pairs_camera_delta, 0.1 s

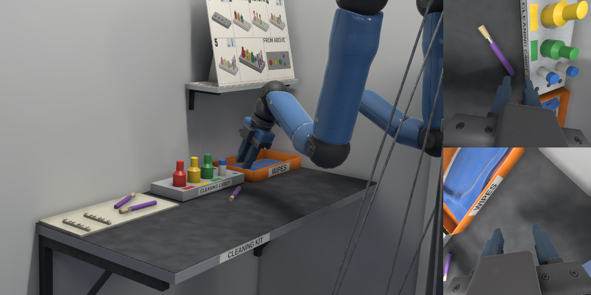R 309 13 2033, -37 82 44, 91 22 36, 50. L 65 40 1858, -36 84 42, -53 -55 65, 23. Base. Camera 517, 5 -98 -21

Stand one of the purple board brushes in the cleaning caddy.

R: position x=+0 y=+0 z=+0 | L: position x=-4 y=+9 z=-7 rotation rx=+1.5 ry=-4.8 rz=-7.0 | base forward=+0 left=+0 turn_left=+0.0
